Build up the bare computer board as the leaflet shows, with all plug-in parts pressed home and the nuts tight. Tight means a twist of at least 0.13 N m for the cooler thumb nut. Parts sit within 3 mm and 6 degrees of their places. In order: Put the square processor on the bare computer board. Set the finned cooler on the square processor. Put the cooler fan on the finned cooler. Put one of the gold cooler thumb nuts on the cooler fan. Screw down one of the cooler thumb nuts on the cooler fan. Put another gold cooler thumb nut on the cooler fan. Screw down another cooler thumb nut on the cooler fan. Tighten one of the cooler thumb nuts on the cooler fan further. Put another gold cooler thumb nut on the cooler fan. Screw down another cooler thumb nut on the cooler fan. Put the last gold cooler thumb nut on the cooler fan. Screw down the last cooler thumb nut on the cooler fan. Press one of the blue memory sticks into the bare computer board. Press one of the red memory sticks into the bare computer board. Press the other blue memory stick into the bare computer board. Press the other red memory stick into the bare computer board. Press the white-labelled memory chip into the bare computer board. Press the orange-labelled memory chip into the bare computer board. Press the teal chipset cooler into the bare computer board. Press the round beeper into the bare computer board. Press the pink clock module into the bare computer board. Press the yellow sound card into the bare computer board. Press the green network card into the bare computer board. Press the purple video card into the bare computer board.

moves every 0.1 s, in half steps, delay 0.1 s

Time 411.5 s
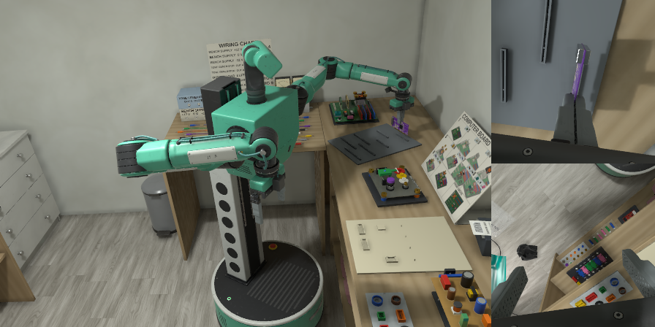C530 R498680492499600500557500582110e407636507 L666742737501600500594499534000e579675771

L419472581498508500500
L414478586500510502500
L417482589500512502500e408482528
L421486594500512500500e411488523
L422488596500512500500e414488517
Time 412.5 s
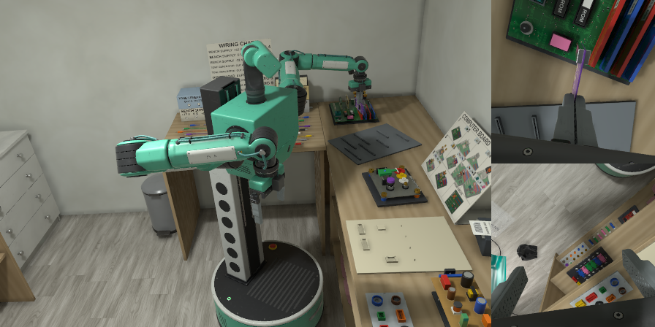C530 R498680492499600500557500582110e407636507 L627734786501600499599499512000e537667782

L442488610502514502500e464500500
L448488611502512500500e470502499
L452492613502512500500e484504499
L456498614500510500500e500512502
L461508609500510500500
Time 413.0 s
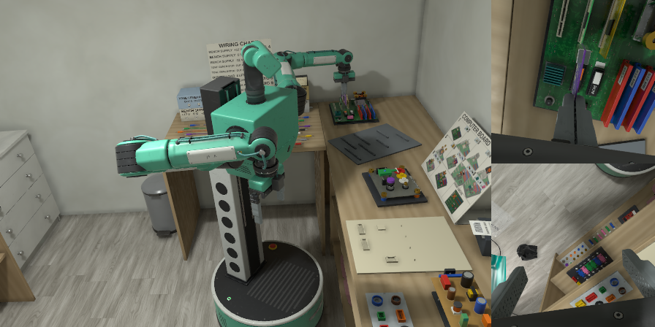C530 R498680492499600500557500582110e407636507 L612732819500600499600500499000e528668782

L467520598502508500500
L476532577502506500500
L484542556502504500500
L492544535
L497538516
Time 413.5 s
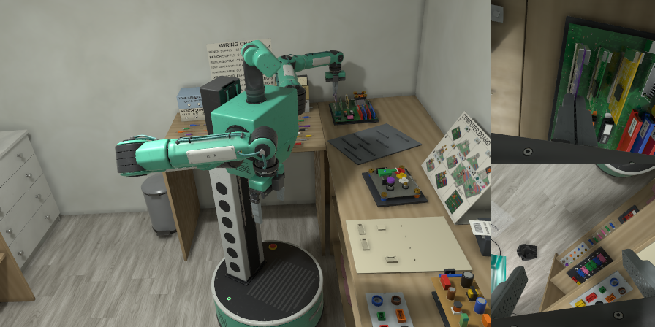C530 R498680493499600500557500582110e407636507 L606742838500600499600500494000e533674782

L497526506
hold
hold
hold
hold
L500506500
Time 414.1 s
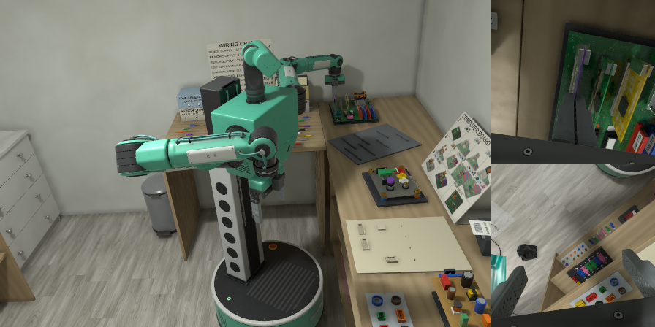C530 R498680493499600500557500582110e407635507 L606745839500600500600500494000e534676782

L498516500
L498520500500502500500
L498516500
L500508498
L498502500
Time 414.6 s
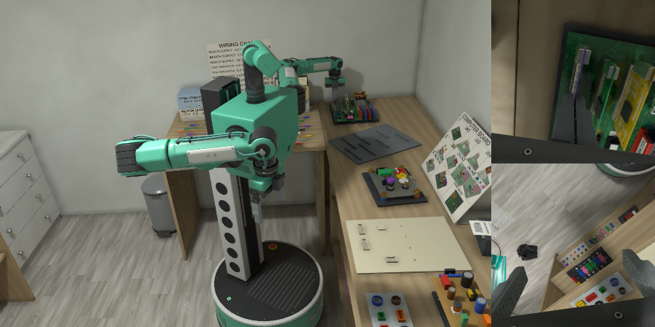C530 R498680493499600500557500582110e407635507 L606750839500600499600500494000e535678782

hold
hold
L498510500
L498520500
L498530500
L498538500
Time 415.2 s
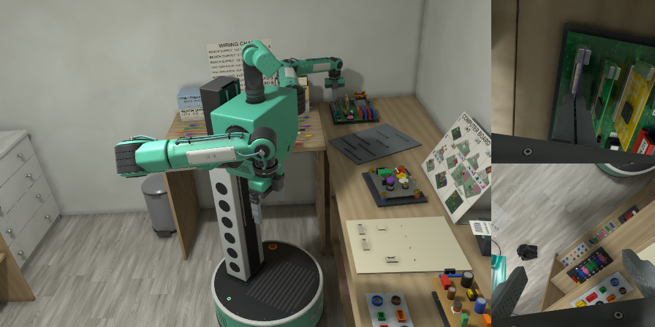C530 R497680492499600500557500582110e407635507 L606750839501600500600499494000e535678782

L498540500
L498538500
hold
hold
L498524500
L498510500
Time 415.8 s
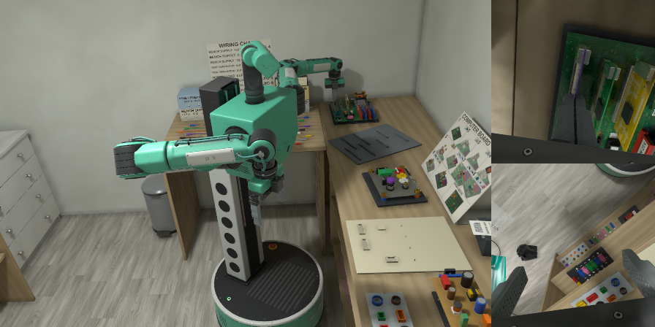C530 R497681492499600501557500582110e407635507 L606750839501600501600499494000e535679782

L498502500
L498496500
L498494500
hold
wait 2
L498494500498500500529
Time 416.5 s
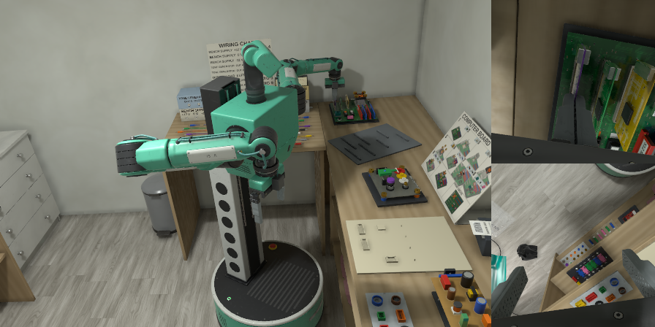C530 R498680493499600500557500582110e407635507 L606750839500600500600500494000e534678782

hold
hold
hold
hold
hold
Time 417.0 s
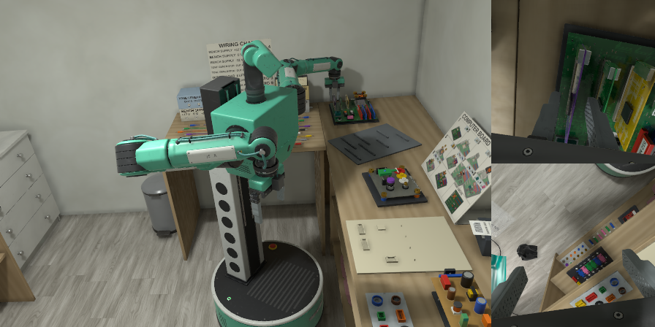C530 R498680493499600500557500582110e407635507 L606749839500600500600500494029e534678782

L497488495
L494468489
L485456479
L476454465
L466454449
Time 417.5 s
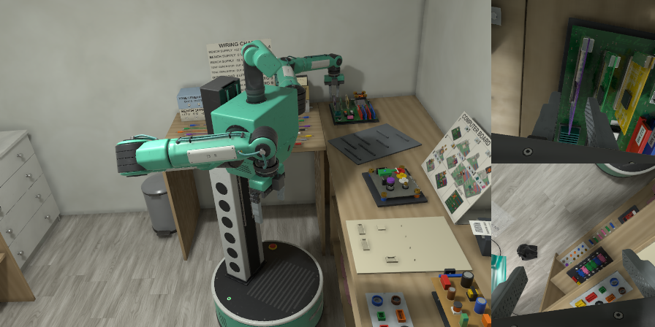C530 R498680493499600500557501582110e407635507 L604743836500600500600500494029e531675782

L457452432
L449450418
L446448413
L454456427
L473474457
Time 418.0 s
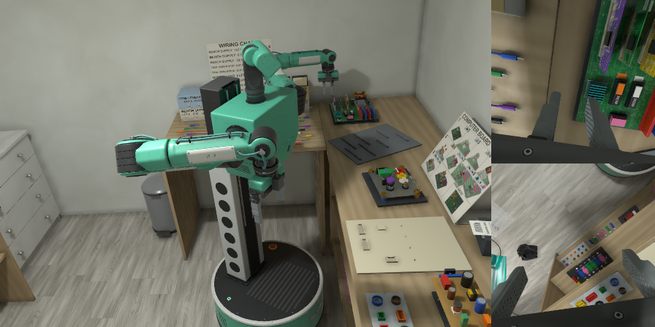C530 R497680492499600500557500582110e407635507 L591729815500600501600500494029e506664778

L487490479
L492494488
L492492488
L492492486
L491492484
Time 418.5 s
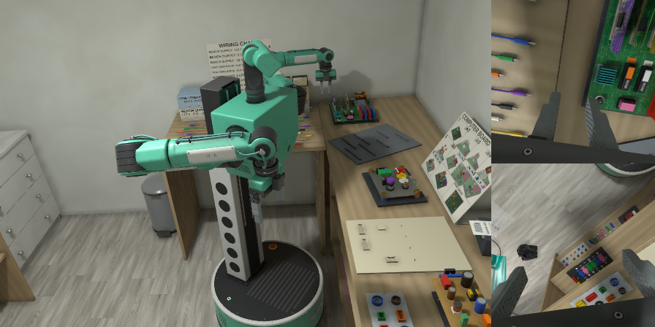C530 R498680493499600500557500582110e407635507 L588727811500600500600500494029e503663777

L493490484e487504496
L495490485500502500500e487570504
Re500500500 L495492485e491644506
L489488484500498500500e500660500
L482482473e510640492
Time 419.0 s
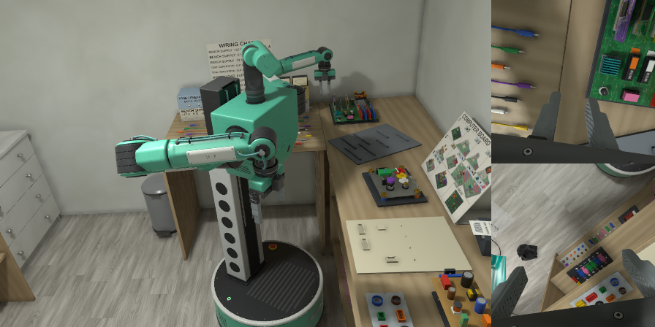C530 R497680493499600500557500582110e407636507 L586724806500600500600500493029e500686777

L481482472e510604488
L489490484e509550494
hold
hold
hold
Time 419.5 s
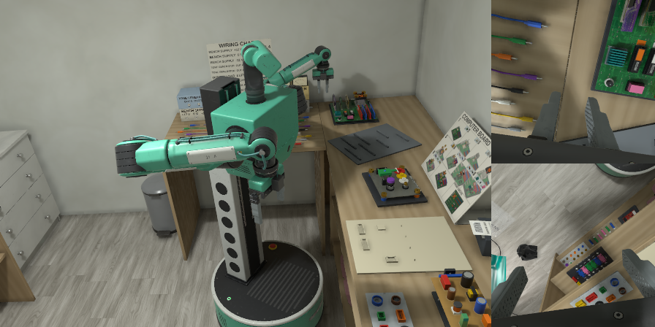C530 R497680492499600500557500582110e407636507 L583722803500600500600500494029e501700775

hold
hold
L500500500
hold
hold
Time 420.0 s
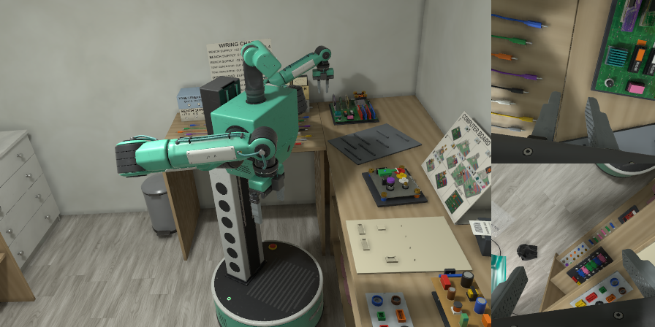C530 R497680492499600500557500582110e407636507 L583722803500600500600500494029e502699775

hold
hold
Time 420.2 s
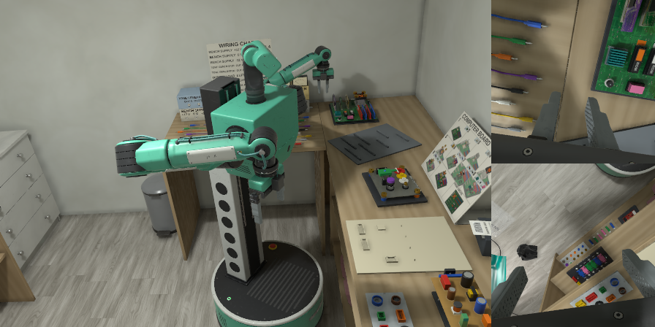C530 R497680493499600500557500582110e407636507 L583722803500600500600500494029e502699775

hold
hold
hold
hold
hold
hold
hold
L500500500
done
